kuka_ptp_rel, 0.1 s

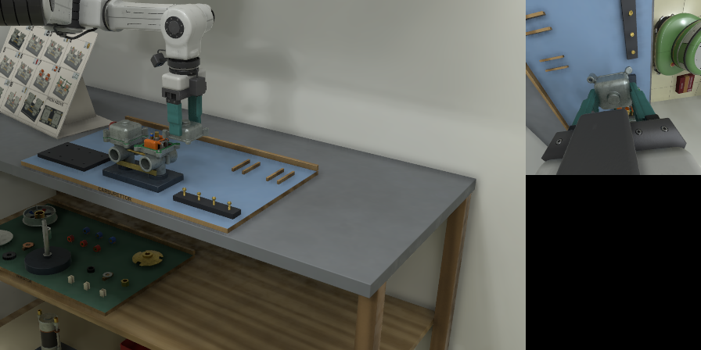R joints -40 75 95 123 -74 -93 8, 642 -128 159, 0 -1 -100, -100 1 0, 57. Torso joints 533. Base. Camera -581 -1080 705, 78 48 -39, 53 -85 2

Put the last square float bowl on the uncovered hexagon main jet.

PTP_REL {A1 -3.44, A2 0.44, A3 0.22, A4 1.92, A5 -0.37, A6 -0.05, A7 1.51}
GRIP(48.8)
